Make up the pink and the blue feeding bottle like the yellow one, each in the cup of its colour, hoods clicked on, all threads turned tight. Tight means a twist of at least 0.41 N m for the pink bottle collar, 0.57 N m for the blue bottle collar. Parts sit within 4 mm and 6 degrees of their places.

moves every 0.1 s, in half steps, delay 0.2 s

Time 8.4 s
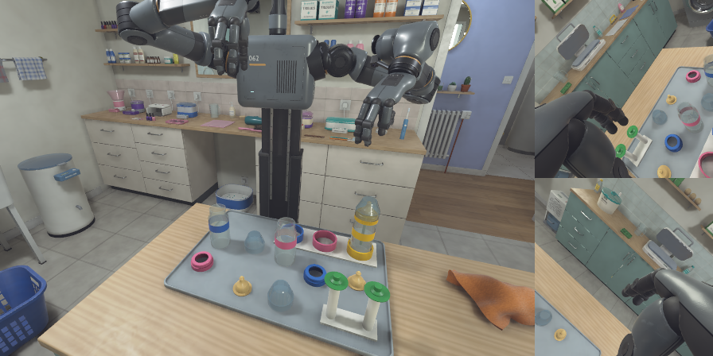C526 R483511399500600500479500402096t517487622i529606623m506607625r487540567e407487459 L558551394501600500577499564076t517500624i528407625m506407625r487460567e630532474

L429570496498536501500t500501499i500498500m500499500r500500501
L429570496498536501500
L429570496501536502500m500499500
L427570497501538502500
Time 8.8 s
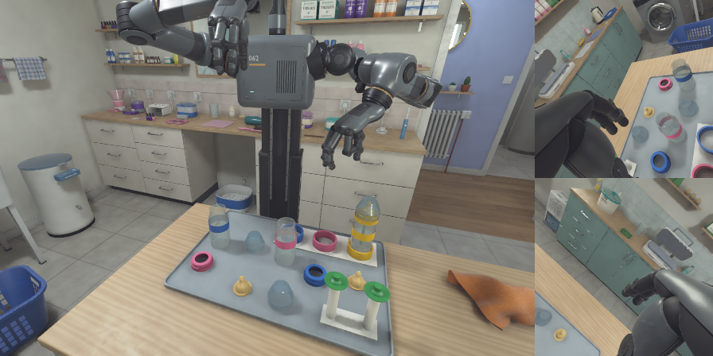C526 R483511399500600500479500402096t517487622i529606623m506607625r487540567e407487459 L545564393501600500590499544074t517499624i528408625m506408625r487460567e627534467

L427570497498538501500
L429570496498536501500
L430570498500534500500
L433566499500534500500
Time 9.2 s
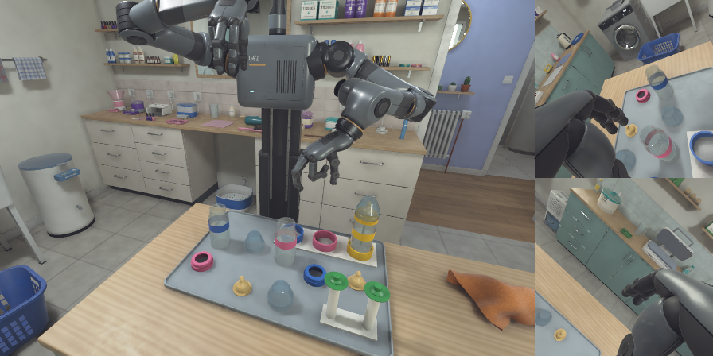C526 R483511399500600500479500402096t517487622i529606623m506607625r487540567e407487459 L527582392500600500599500515076t517500623i528407625m506407625r487460567e615544454

L437560499498532501500
L449550499498526501500
L464536497498518501500
L481518499498510501500
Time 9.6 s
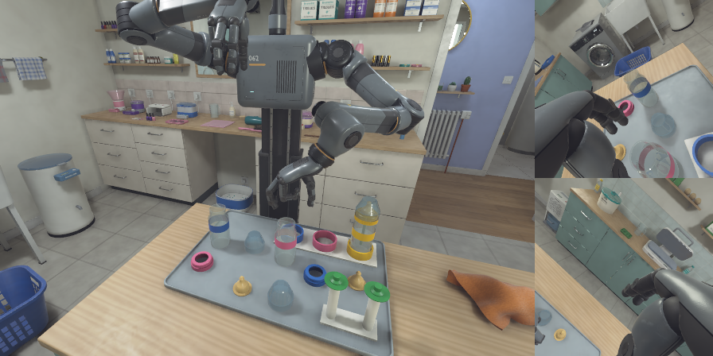C526 R483511398500600500479500402096t517487622i529606624m506607625r487540567e407487459 L514595392501600500600499491076t517500623i528407625m506407625r487460567e603550446

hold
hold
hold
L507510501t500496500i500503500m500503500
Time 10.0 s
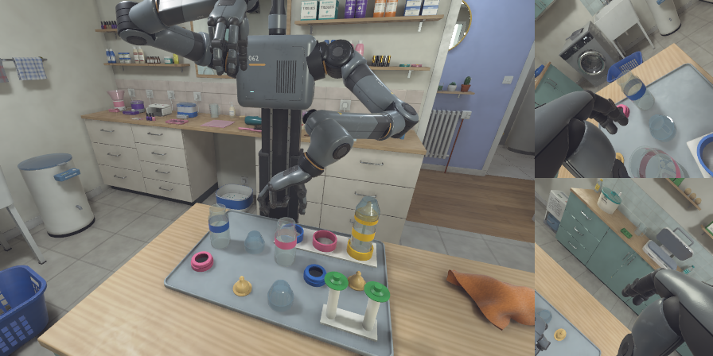C526 R483511399500600500479500402096t517487622i529606623m506607625r487540567e407487459 L511597392500600500599500487076t517500623i528407625m506407625r487460567e601551445

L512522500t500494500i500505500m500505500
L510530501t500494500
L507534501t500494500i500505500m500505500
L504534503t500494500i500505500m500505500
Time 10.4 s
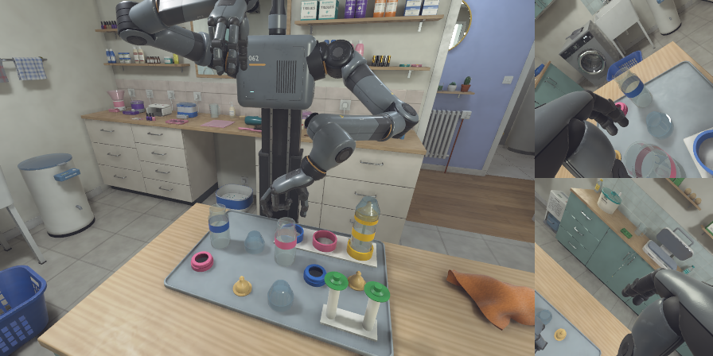C526 R483511399500600500479500402096t517487622i529606624m506607625r487540567e407487459 L513601392500600500599500487067t517495623i527411625m506411625r487460567e602552446

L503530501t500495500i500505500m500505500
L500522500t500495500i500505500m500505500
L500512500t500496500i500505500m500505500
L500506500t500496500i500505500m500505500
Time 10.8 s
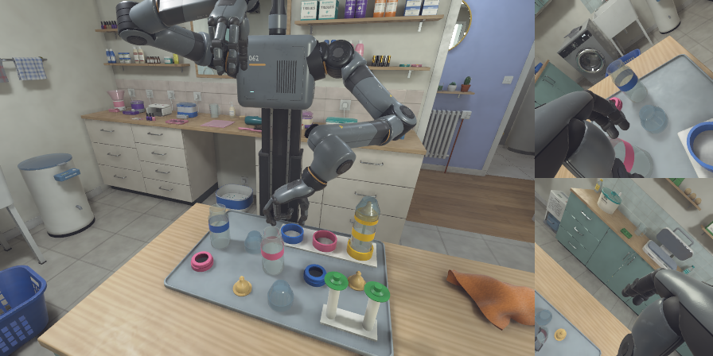C526 R483511399500600500479500402096t517487622i529606624m506607625r487540567e407487459 L514607392500600500599500487056t517489623i527417625m506417625r487460567e601554448

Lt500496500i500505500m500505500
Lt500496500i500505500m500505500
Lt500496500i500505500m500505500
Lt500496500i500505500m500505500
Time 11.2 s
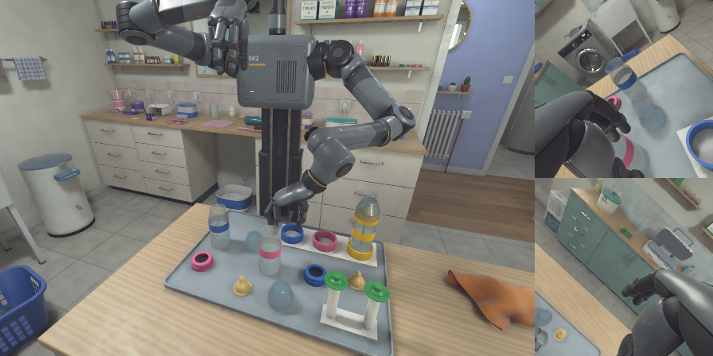C526 R483511399500600500479500402096t517487622i529606624m506607625r487540567e407487459 L514608392500600500599500487045t517485623i526423625m506423625r487460567e601554448

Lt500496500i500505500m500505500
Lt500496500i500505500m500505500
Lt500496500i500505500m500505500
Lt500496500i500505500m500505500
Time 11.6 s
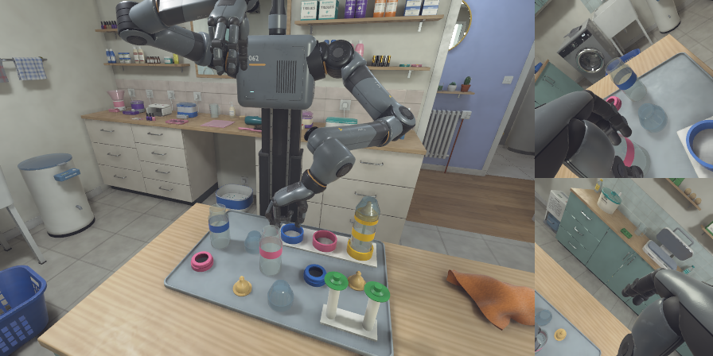C526 R483511399500600500479500402096t517487622i529606624m506607625r487540567e407487459 L514608392500600500599500487035t517480623i526429625m506429625r487460567e601554448

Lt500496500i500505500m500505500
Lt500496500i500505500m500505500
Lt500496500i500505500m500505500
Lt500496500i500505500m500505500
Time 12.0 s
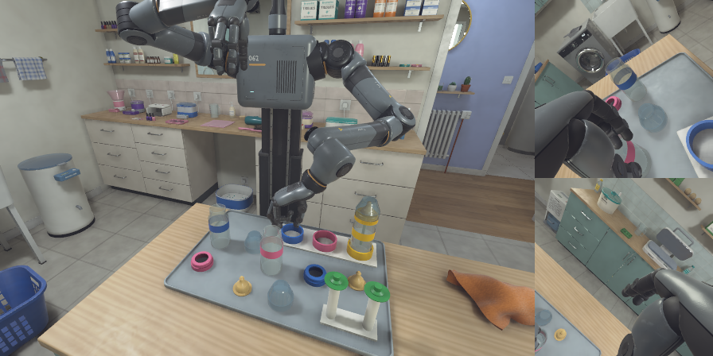C526 R483511399500600500479500402096t517487622i529606623m506607625r487540567e407487459 L514608392500600500599500487026t517476623i525434625m506434625r487460567e601554448

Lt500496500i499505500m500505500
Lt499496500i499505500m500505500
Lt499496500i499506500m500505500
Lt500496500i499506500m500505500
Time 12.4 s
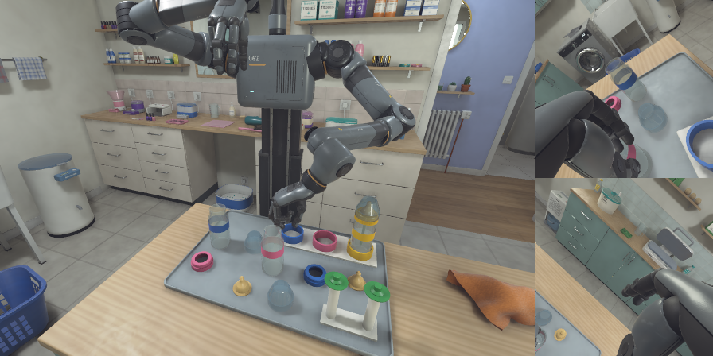C526 R483511399500600500479500402096t517487622i529606624m506607625r487540567e407487459 L514608392500600500599500487016t517472624i525440625m506440625r487460567e601554448

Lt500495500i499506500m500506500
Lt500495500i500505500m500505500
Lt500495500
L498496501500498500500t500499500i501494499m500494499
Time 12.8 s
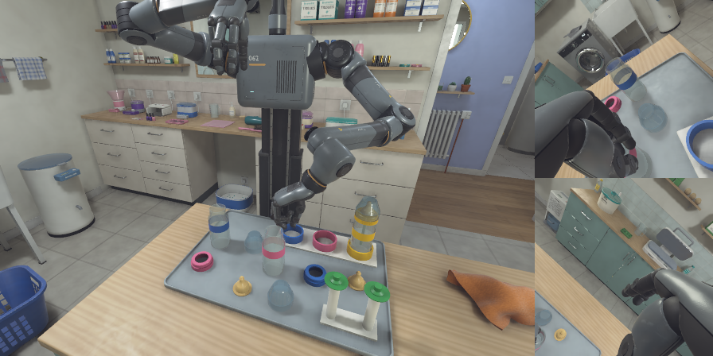C526 R483511399500600500479500402096t517487622i529606623m506607625r487540567e407487459 L514608392500600500599500487004t517467624i524446625m506446625r487460567e601554448

L500480504500494500500t500506500i501487500m500487500
L501462506500488500500t500513500i502482501m500482500
L494446497500482500500t500517500i502481500m500481500
L482442485500478500500t500519500i502482500m500481500
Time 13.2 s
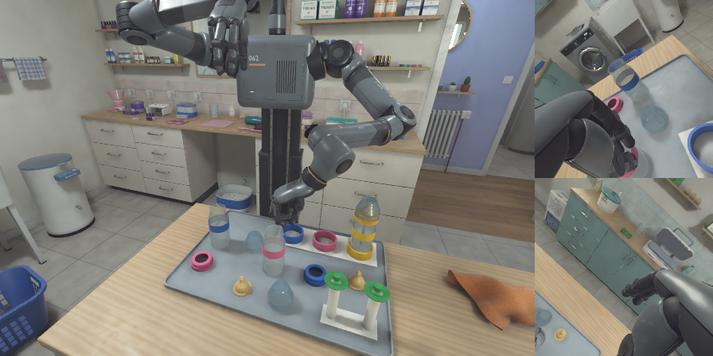C526 R483511398500600500479500402096t517487622i529606624m506607625r487540567e407487459 L514604392500600500600500492016t517469624i525437625m506437625r487460567e602553448

L467462466500478500500t500519500i502482499m500482500
L456492454500478500500t500519500i502481500m500482500
L460510458500482500500m500487500
L473512472500488500500
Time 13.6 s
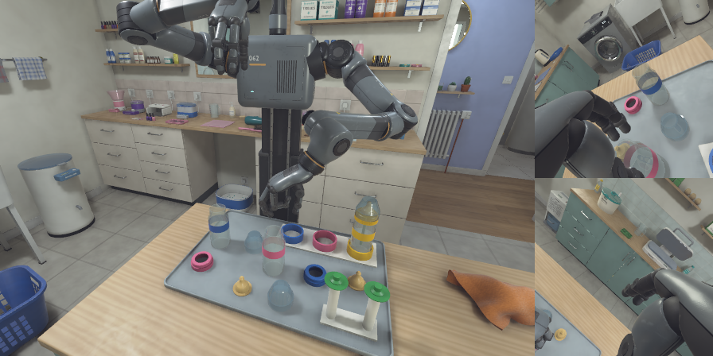C526 R483511399500600500479500402096t517487622i529606624m506607625r487540567e407487459 L508597386500600500600500508061t517492624i527415625m506414625r487460567e598553444

L485508486
hold
hold
hold
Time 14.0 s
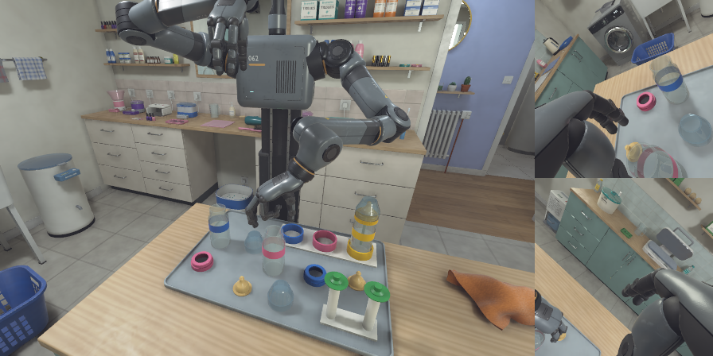C526 R483511399500600500479500402096t517487622i529606624m506607625r487540567e407487459 L504598382500600500599500513075t517499624i528407625m506407625r487460567e594554442

R500526491500496500500t500503501i500498501m500497500 L503510501t500498500i500501500m500503500
R500554484500492500500t500508502i499492501m500492500 L504520503t500495500i500503500m500505500
R501580477500488500500t500512502i499489501m500488500 L504530503
R500594472500484500500t500510501i499489500m500488500 L504534503t500495500i500503500m500505500
